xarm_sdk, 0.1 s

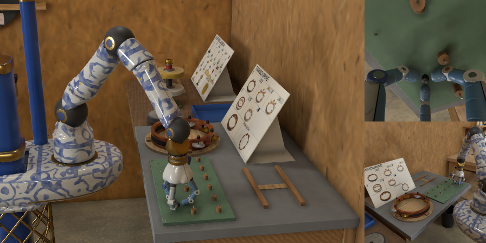R 363 -325 866, 0 0 -100, 48 -88 0, 22, tips 0 -19 132, 17 10 132, -16 9 133. Base. Camera 71 -1758 1705, 19 91 -36, 98 -21 0
arm.set_servo_cartesian([362.7, -324.6, 865.7, 179.9, 0.1, 28.7])
arm.set_gripper_position(130)
arm.move_thumb(0.0, -18.7, 132.4)
arm.move_index(16.7, 9.6, 132.3)
arm.move_middle(-16.1, 9.4, 132.8)
base.move(0.0, 0.0, 0.0)

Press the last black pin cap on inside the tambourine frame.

arm.set_servo_cartesian([362.7, -324.7, 865.4, 179.9, 0.1, 28.7])
arm.set_gripper_position(72)
arm.move_thumb(0.0, -13.8, 132.4)
arm.move_index(12.7, 7.6, 132.3)
arm.move_middle(-11.2, 6.5, 132.8)
base.move(-0.1, 0.0, 0.0)
